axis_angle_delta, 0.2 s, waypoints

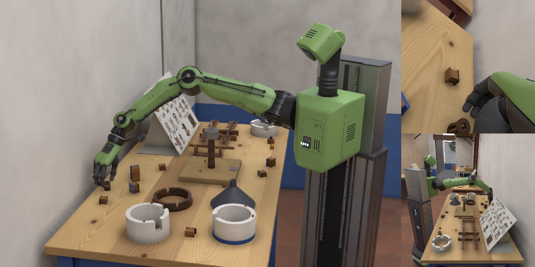R 514 -602 836, 4 -13 -99, 97 24 1, 41, tips 15 19 124, 23 75 125, 6 74 125, -10 40 66. Base. Camera 1548 858 1643, -68 -65 -34, -69 72 0

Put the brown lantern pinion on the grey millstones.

position: -0.1 0.1 -1.4; rotation: -0.87 -0.06 -0.49 2.0; gripper: 4.1; thumb: 0.0 0.0 0.0; index: 0.0 0.0 0.0; middle: 0.0 0.1 0.0; ring: 0.0 0.0 -0.1
base: 0.1 0.0 0.0
